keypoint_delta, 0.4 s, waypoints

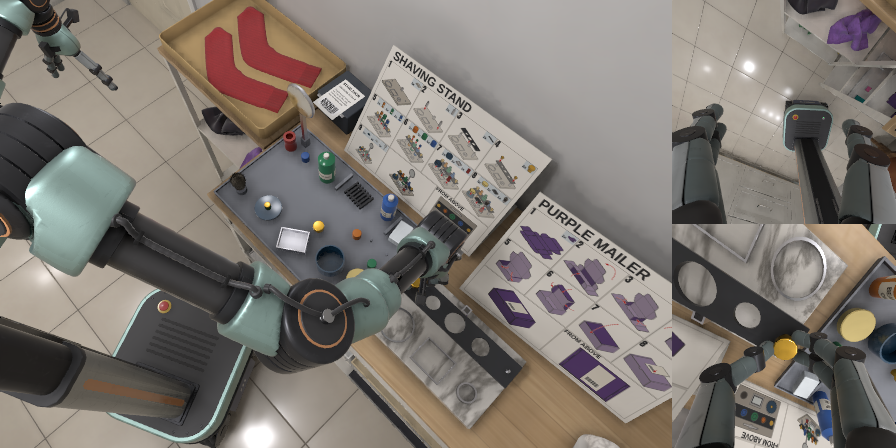R 166 932 293, 1 100 0, -99 0 17, 18, tips 0 -18 145, 12 17 147, -12 17 146. L -600 843 768, 0 100 0, 95 0 -33, 126, tips 0 75 145, 12 -74 147, -12 -74 147. Base. Camera 1032, 0 91 41, 100 0 0

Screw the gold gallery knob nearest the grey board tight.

R500500501478500489521499509t500526487i500480492m500480492 L500500500500500500500500500 B500500500
